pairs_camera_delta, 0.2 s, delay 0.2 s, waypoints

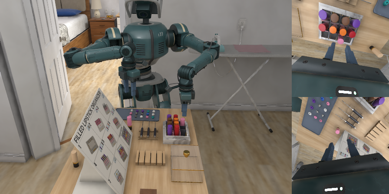R -78 -26 1198, 1 90 44, 67 32 -67, 42. L 190 74 1218, 1 89 45, 5 -45 89, 33. Base. Camera 736, -1 -90 -44

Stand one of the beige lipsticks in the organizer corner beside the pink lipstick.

R: position x=+1 y=+0 z=-1 rotation rx=-0.2 ry=+0.0 rz=+0.1 | L: position x=+0 y=+0 z=+0 rotation rx=+0.0 ry=+0.0 rz=+0.0 | base forward=-14 left=-11 turn_left=+0.8
